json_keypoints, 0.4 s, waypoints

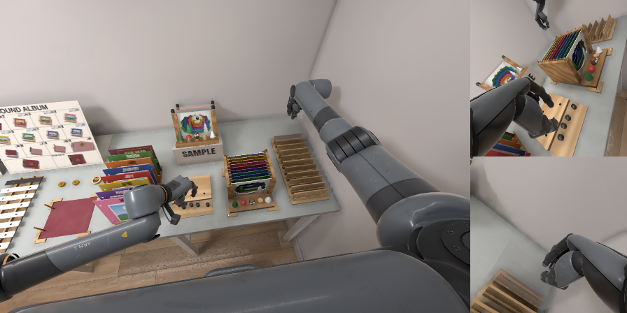R 751 -371 162, -6 -1 -100, 100 2 -6, 8, tips 17 35 124, 25 59 125, 6 60 124, -13 40 67. L 406 122 138, 0 -1 -100, -82 57 0, 12, tips 17 -26 123, 25 -67 124, 6 -43 74, -13 -40 66. Base. Head -8 55. Camera 122 -10 776, 57 -8 -82, -14 -99 0
{"right": {"points": [758.5, -370.4, 281.7, 737.0, -371.5, 162.8, 765.3, -371.1, 161.0], "thumb": [16.6, 34.7, 123.7], "index": [24.6, 59.3, 124.6], "middle": [5.6, 59.8, 124.4], "ring": [-13.1, 40.5, 66.8]}, "left": {"points": [406.5, 122.7, 257.8, 393.1, 131.0, 137.8, 419.7, 112.6, 137.9], "thumb": [16.9, -26.1, 123.3], "index": [25.3, -66.6, 124.3], "middle": [5.6, -43.4, 74.5], "ring": [-13.1, -40.2, 66.3]}, "base": [0.0, 0.0, 0.000], "head": [-0.138, 0.960]}

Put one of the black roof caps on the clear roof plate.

{"right": {"points": [758.5, -370.5, 282.0, 741.2, -371.7, 162.8, 761.2, -371.4, 161.6], "thumb": [16.6, 40.9, 123.7], "index": [24.0, 53.2, 124.7], "middle": [5.6, 53.4, 124.4]}, "left": {"points": [406.3, 122.6, 257.9, 392.9, 130.9, 137.8, 419.5, 112.5, 137.9], "thumb": [17.1, -26.2, 123.3], "middle": [5.6, -43.4, 74.6], "ring": [-13.3, -40.0, 65.6]}}
